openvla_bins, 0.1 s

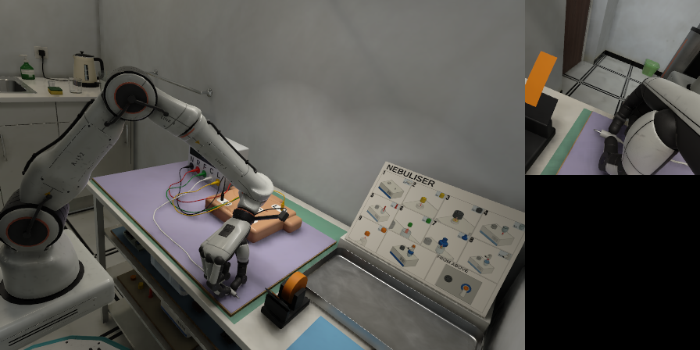R -90 313 801, 0 99 13, -66 10 -75, 0, tips 25 49 154, 26 75 156, 9 62 97, -14 57 87, -30 58 78. Base. Camera 1424, 16 -90 -39

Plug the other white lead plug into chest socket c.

128 127 128 128 128 128 1 128 128 128 128 128 128 128 128 128 128 128 128 128 128 128 128 128 128
